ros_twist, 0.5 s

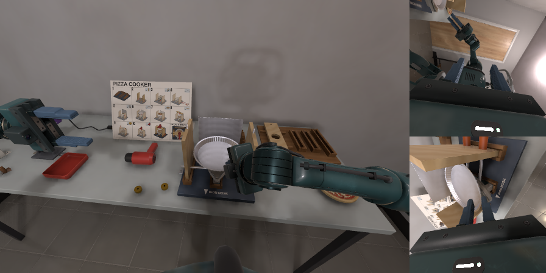R 438 -31 934, 62 24 -75, -69 -29 -67, 18. L 360 312 1101, 0 -100 -1, 0 -1 100, 60. Base. Camera 115 10 1297, 78 9 -61, 11 -99 0

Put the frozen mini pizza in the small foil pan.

right_twist: {linear: {x: 0.051, y: -0.209, z: 0.010}, angular: {x: 0.08, y: -0.31, z: -0.10}}
right_gripper: {position: 0.018}
left_twist: {linear: {x: 0.000, y: 0.000, z: 0.000}, angular: {x: 0.00, y: 0.00, z: 0.00}}
left_gripper: {position: 0.060}
cmd_vel: {linear: {x: 0.000, y: 0.000}, angular: {z: 0.000}}
